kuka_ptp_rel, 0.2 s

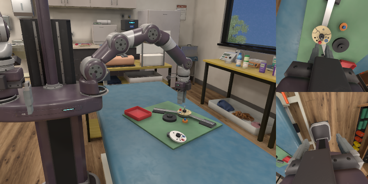R joints -22 -6 23 108 0 55 22, 341 -75 277, 0 0 -100, 0 -100 0, 94. L joints 96 46 17 69 0 48 -66, 8 685 96, 0 0 -100, 50 -86 0, 23. Torso joints 602. Base. Camera 943 119 518, -90 29 -33, 30 95 1

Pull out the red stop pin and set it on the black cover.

L: PTP_REL {A1 0.97, A2 0.93, A3 -0.54, A4 -1.14, A5 0.35, A6 0.98, A7 -6.14}
